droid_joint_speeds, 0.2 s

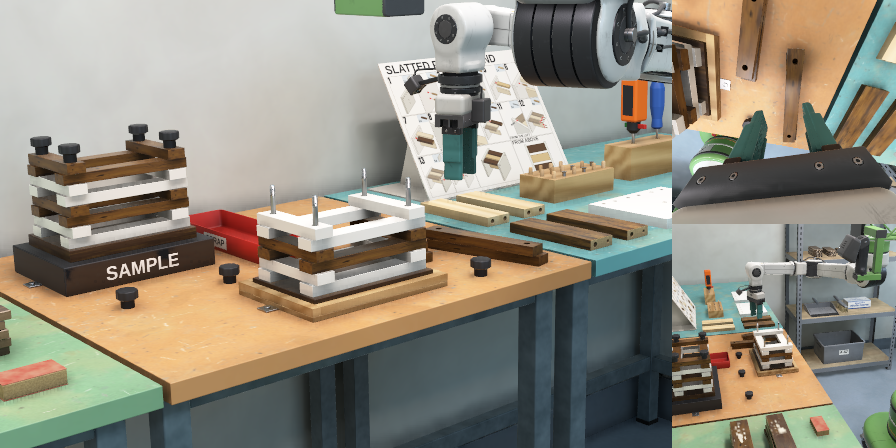R joints 67 83 -85 79 -98 94 -18, 824 -229 941, 0 0 -100, 51 -86 -1, 48. Torso joints 390. Base. Camera -577 856 1280, 83 -50 -23, -52 -85 -3

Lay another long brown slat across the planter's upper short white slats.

[0.00, -0.12, -0.05, -0.17, -0.12, -0.09, 0.47, 0.49, -0.013, 0.000, 0.000, 0.00]
